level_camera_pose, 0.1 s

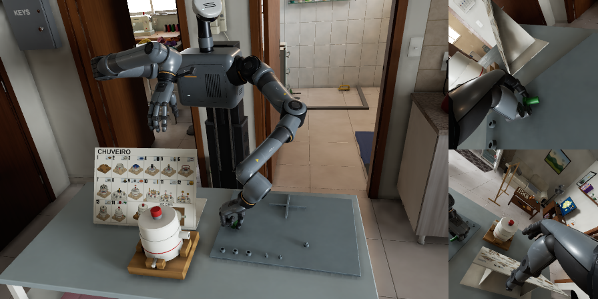R -239 486 1127, 0 100 0, -34 0 -94, 96, tips 17 -13 122, 29 106 123, 6 107 125, -18 107 121. L -39 852 976, 0 100 0, 96 0 -27, 9, tips 17 -29 124, 25 -65 125, 6 -44 75, -13 -40 67. Camera 1717, -4 48 88, 100 8 0
R440622532500600500466500406096t500500500i500500500m500500500r500500500 L490713494500600500596500473009t500500500i500500500m500500500r500500500

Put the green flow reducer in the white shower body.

L490713494500600500596500473000t501490497i499509497m500500497r500500497
